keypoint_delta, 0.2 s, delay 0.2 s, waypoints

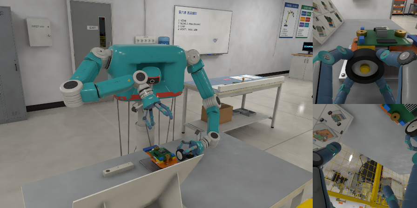R 26 380 952, 46 79 -40, 83 -23 51, 96, tips 0 -55 123, 96 0 109, 0 55 123, -93 0 112. L 142 589 1040, -83 13 -54, -47 -70 54, 51, tips 0 32 123, 32 0 123, 0 -33 122, -33 0 122. Base. Camera 1498, 1 30 95, 100 -2 0

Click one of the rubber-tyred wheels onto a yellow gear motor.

R500500500496501498504499502t500500500i498500501m500501500r497500497 L491499494508510492494489508t500485495i480501494m499521493r521501493 B500500500
